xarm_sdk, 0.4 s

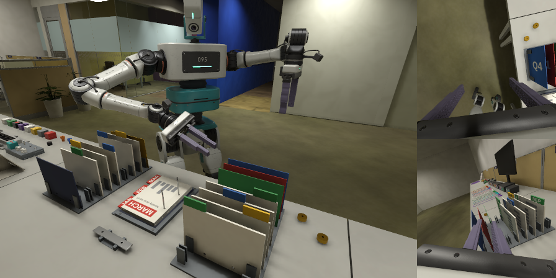R 551 -182 207, 85 42 -31, 27 -86 -44, 27. L 520 200 302, 0 0 -100, 49 -87 0, 128. Base. Camera 1130 -510 512, -81 45 -38, 48 87 1
right.set_servo_cartesian([551.1, -181.6, 207.5, -125.1, -57.2, -32.8])
right.set_gripper_position(181)
left.set_servo_cartesian([520.2, 200.4, 301.7, -179.9, -0.1, 29.2])
left.set_gripper_position(850)
base.move(0.0, 0.0, 0.0)

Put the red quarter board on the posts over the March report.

right.set_servo_cartesian([554.3, -163.6, 184.6, -153.6, -61.1, 2.2])
left.set_servo_cartesian([520.1, 200.6, 301.5, -180.0, 0.0, 29.2])
